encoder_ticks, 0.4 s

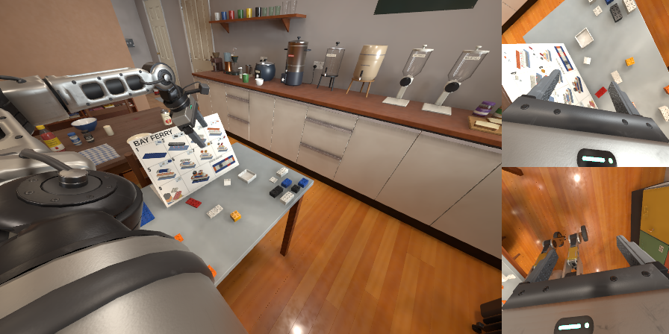R joints 104 78 -99 143 -84 91 -116, 272 -260 260, 0 0 -100, 0 -100 0, 110. L joints 64 108 -62 101 -79 67 -48, 359 557 311, 42 0 -91, -61 -74 -28, 92. Torso joints 473. Base. Head 45 38. Camera 101 61 579, 56 56 -61, 71 -71 0
3230,2941,927,3671,1089,3082,728,110,2781,3278,1343,3192,1150,2811,1497,92,473,0,0,2048,2560,2479

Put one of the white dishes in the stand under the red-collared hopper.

3230,2942,928,3673,1089,3082,729,110,2781,3280,1342,3193,1151,2810,1496,92,473,104,0,2049,2560,2479
